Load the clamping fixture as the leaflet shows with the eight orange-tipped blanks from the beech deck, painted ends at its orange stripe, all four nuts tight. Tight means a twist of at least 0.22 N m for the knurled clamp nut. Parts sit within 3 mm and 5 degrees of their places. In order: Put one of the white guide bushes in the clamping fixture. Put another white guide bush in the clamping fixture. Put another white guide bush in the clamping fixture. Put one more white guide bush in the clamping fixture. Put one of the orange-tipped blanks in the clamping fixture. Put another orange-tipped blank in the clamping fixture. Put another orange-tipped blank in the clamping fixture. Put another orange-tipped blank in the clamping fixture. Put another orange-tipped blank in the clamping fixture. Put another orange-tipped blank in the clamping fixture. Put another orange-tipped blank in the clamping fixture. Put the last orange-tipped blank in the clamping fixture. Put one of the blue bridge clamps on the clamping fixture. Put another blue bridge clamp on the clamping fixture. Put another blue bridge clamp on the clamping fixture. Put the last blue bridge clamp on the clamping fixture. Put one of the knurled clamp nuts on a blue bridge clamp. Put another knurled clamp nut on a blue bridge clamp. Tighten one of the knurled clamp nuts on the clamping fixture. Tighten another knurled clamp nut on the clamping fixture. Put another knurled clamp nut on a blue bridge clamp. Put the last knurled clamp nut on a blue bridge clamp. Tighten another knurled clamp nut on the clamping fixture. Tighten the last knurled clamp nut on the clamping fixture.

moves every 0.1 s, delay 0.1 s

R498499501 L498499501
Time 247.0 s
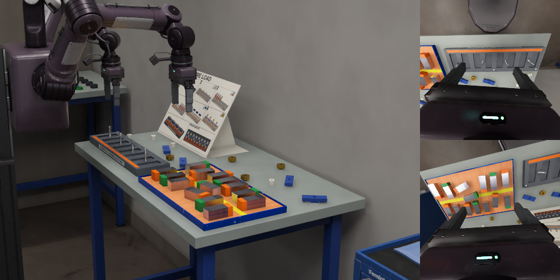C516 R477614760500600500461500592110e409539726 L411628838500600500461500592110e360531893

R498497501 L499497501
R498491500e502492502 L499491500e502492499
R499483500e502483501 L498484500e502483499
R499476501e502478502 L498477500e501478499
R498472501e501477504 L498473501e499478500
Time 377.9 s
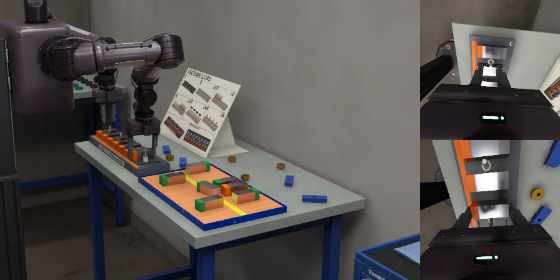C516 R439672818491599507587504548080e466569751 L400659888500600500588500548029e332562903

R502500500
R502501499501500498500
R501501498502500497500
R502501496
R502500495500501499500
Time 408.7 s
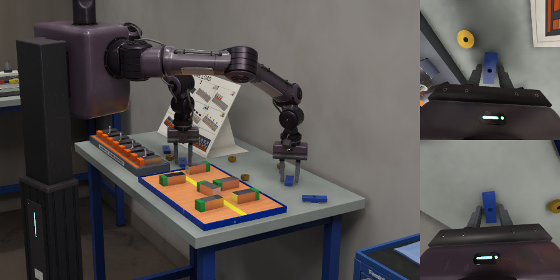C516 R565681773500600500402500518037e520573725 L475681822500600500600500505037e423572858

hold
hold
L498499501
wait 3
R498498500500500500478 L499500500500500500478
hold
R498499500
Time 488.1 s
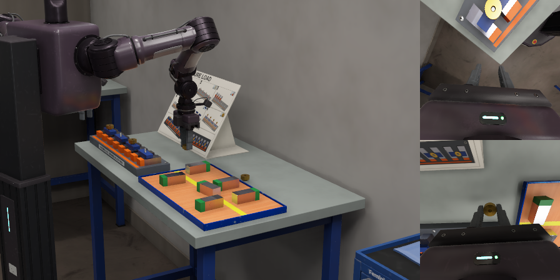C516 R474667827500600500569500427029e491556766 L376659899500600500455500411039e307566887

R465495516500447500500
R466495517500447501500
R467495518500448501500e480488530
R468495519501448500500e477488530
R468495519501447500500e474488529
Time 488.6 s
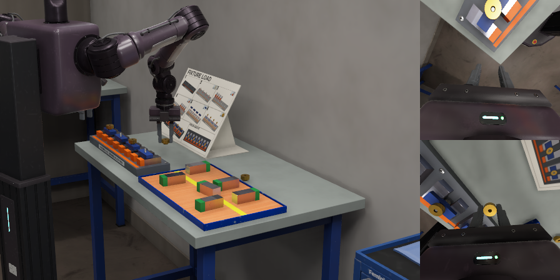C516 R456664837500600500598500519029e481549783 L376659899500600500455500411039e307566887

R467494519500447500500e472488528
R466494520500448500500e470490528
R465494521500448500500e467490527
R463494521500447501500
R461494523500448501500e469500523
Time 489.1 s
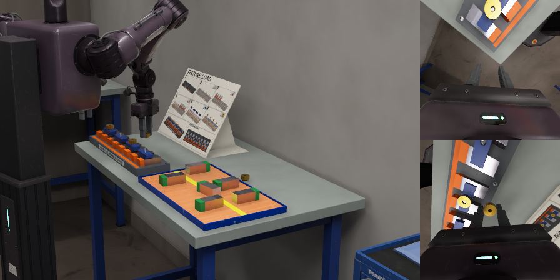C516 R438662848501600500545500589029e467544795 L376659899500600500455500411039e307566887

R459494525501450500500e475512522
R457494526501454500500e478520522
R463495521500465500500e479519519
R473498514500479500500e480511514
R485499507501490500500
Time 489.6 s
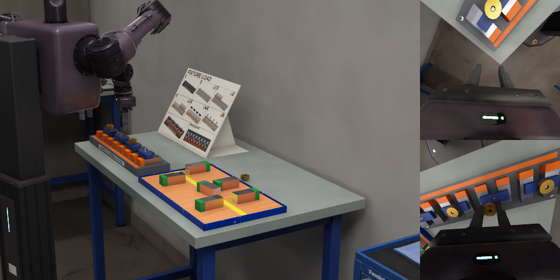C516 R416660861500600500464500593029e451549807 L375659899500600500455500411039e307566887

R494499502
hold
R501499499
hold
R501500499499497500500
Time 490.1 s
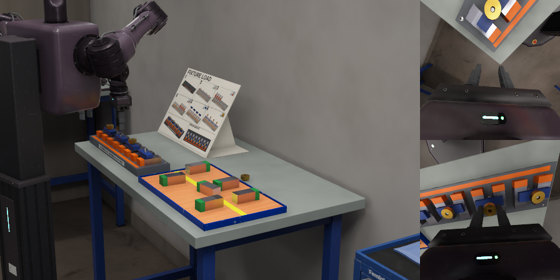C516 R414659862500600501461499592029e450549808 L376659899500600500455500411039e307566887

R502502499499493500500
R502504498500490500500
R501505498500488500500
R500506498500488500500
R500506498500489500500
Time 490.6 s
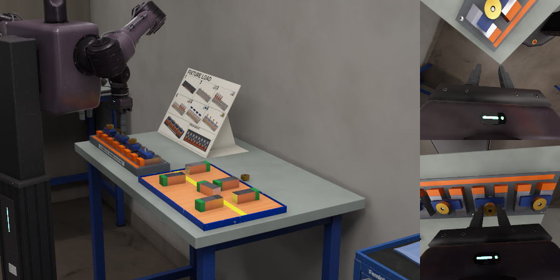C516 R415662863500600499445501583029e448549809 L376659899500600500455500411039e307566887

R500507498500491500500
R500509498
hold
R499509497
hold
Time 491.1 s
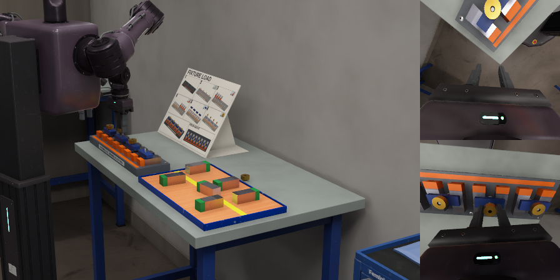C516 R416663863500600500438500579029e447549809 L376659899500600500455500411039e307566887

hold
hold
R498504496
R498502496
R499496498
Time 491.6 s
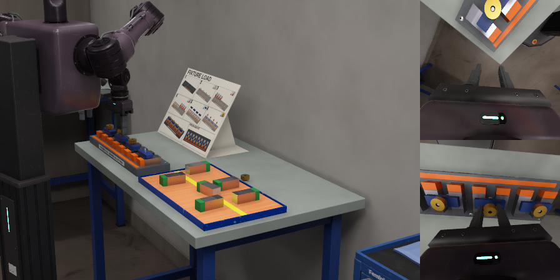C516 R415664863500600499438501579029e447550809 L375659899500600500455500411039e307566887

R500492498
R500490497
R500490498
R500491499
R500494499
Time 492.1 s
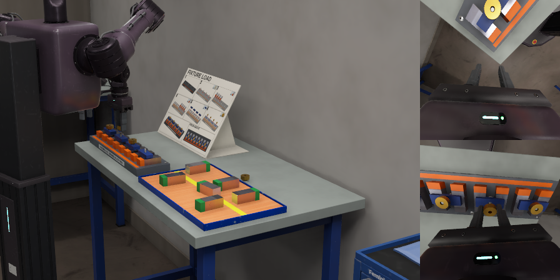C516 R415660863500600499438500579029e448547808 L375658899500600500455500411039e307566887

R500497499
hold
hold
R500499498
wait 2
R501499498
hold
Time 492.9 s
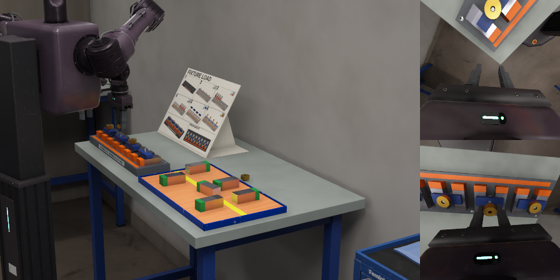C516 R415659863500600499438501579029e448547808 L376659899500600500455500411039e307566887

hold
R500499498
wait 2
Re503506501
Re509514501
Re512519501
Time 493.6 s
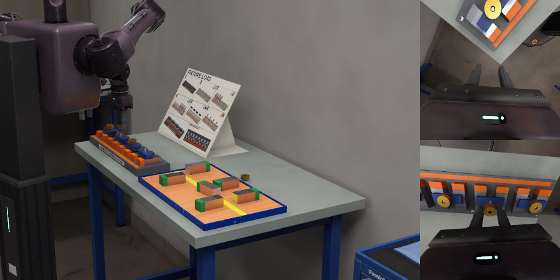C516 R415659862500600499438500579029e450549808 L375659899500600500455500411039e307566887

Re512521501
R499500498503500496500e507515501
R499501499508500490500
R498502499511500486500e488502506
R499502499512500485500
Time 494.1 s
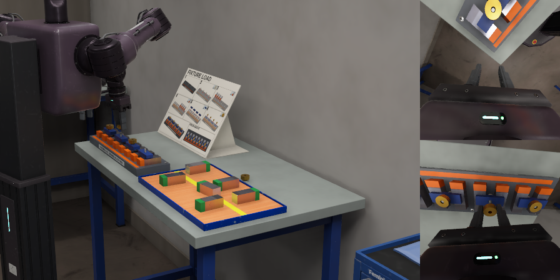C516 R415660863510599507439500579029e453555808 L376659899500600500455500411039e307566887

R499502498510500488500
R501502499
R501504498
R501505498
R500506498
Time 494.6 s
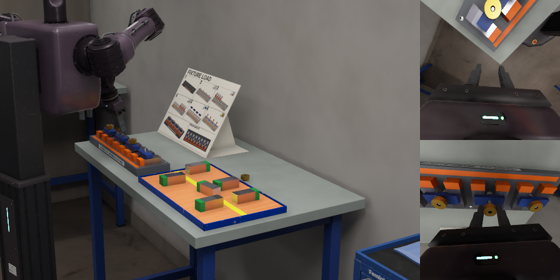C516 R415662863523596518439500579029e447555811 L376659899500600500455500411039e307566887

R499506499e501510502
R499505499e504512501
R500504498e503511501
R500503498e501508501
Re500505501
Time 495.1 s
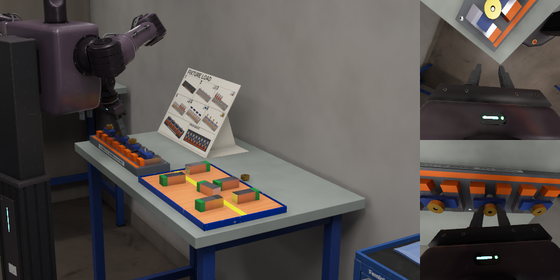C516 R415665863523596518439500579029e449559811 L376659899500600500455500411039e307566887

hold
hold
hold
R500501498500500500512
hold
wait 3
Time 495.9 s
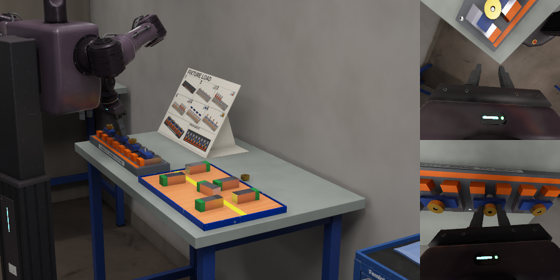C516 R415665863523596518439500579041e449560811 L375659899500600500455500411039e307566887

hold
R500493499
R500482498
R504478496500501500500
R510481492500503500500
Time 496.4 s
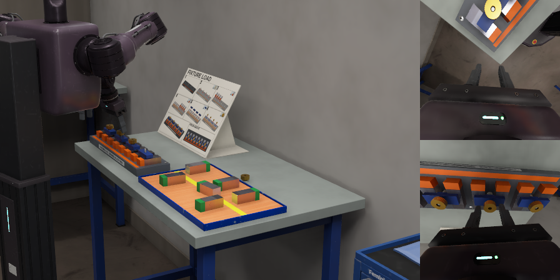C516 R416659862523596518439500579041e450557810 L375659899500600500455500411039e307566887

R521488484500509500500
R533495475500516500500
R544498467500523500500e525489483
R549500463500528500500e520479481
R549499462500532500500e522484479
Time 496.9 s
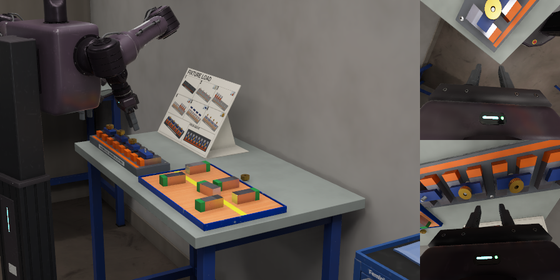C516 R435656849528596509469500595041e462550802 L376659899500600500455500411039e307566887

R548499462500536500500e527496477
R547500463500537500500e524496477
R545500465500537500500e520494478
R542499466500537500500e522499476
R541499467500538500500e524505474
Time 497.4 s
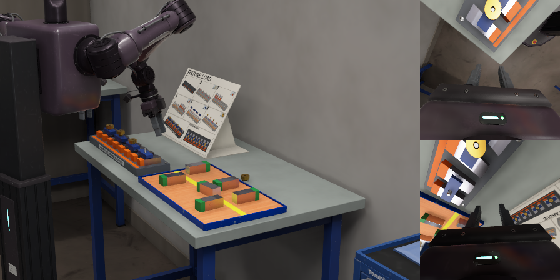C516 R458656831527596491531499595041e473547791 L376659899500600500455500411039e307566887

R540500467499537500500e523507473
R539500468500537500500
R538500468500537500500
R538500468500537500500
R539499469502537500500
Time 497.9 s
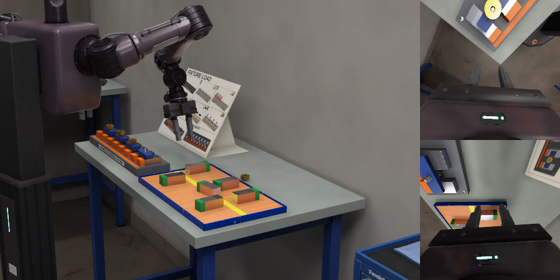C516 R480657814514596475586500551041e487550773 L376659899500600500455500411039e307566887

R540499470504537501500
R541500469505537501500
R543500468505537500500
R546500467505536499500e505506460
R548500467505534498500e503509461
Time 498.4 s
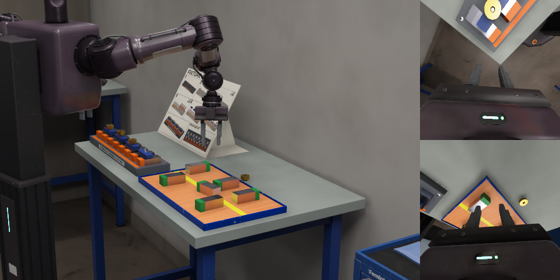C516 R506657795495598481597500474041e495555744 L376659899500600500455500411039e307567887

R546500468505530498500
R544500468505526497500
R537503474504520496500
R526508482504512496500
R514518491504506496500
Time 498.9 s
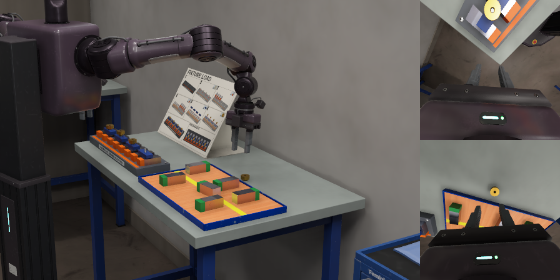C516 R527659781493600492577500436041e495560728 L376658899500600500455500411039e307567887

R506529498504502496500e501517494
R501533501504500496500e502522497
R500528501504500496500e501518494
R500518500504500497500e500510494
Re500505497
